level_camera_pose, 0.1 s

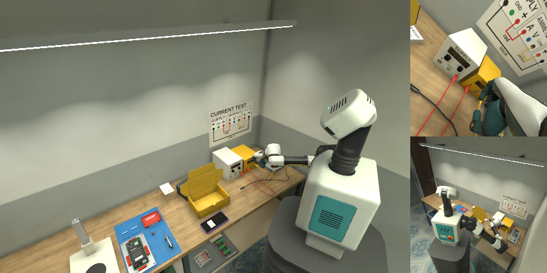R 324 863 1099, 11 99 13, -52 -5 85, 12, tips 17 28 106, 17 66 108, 7 43 74, -10 41 66, -22 39 60. Base. Camera 999, -2 50 87, 100 4 0
R581716525511599513448495585012t500500500i500500500m500500500r500500500l500500500 B500500500

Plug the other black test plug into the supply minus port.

R575722520497600503449496586012t500499500
